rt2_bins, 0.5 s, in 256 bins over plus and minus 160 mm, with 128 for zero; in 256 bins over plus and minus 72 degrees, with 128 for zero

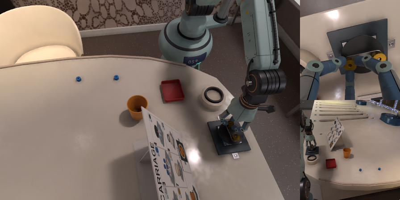R 566 -100 68, 1 0 -100, 64 -77 0, 18, tips 0 -17 146, 15 9 146, -15 9 146. Base. Camera 778 -492 723, -51 16 -84, 29 96 1

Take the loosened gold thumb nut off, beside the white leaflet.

0 128 128 128 127 128 230 249 128 128 128 128 128 128 128 128 128 128 128 128
